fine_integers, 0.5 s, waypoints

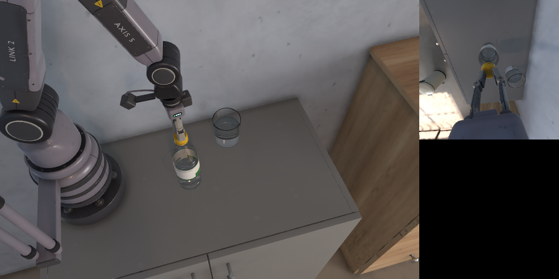R 274 -47 232, 0 1 -100, -13 99 1, 17. Camera 261 -516 853, 10 56 -82, 97 -25 -6
27383,-4710,23236,-2105,31318,124,1658

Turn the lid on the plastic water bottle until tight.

27384,-4712,26736,-2013,31408,143,6609
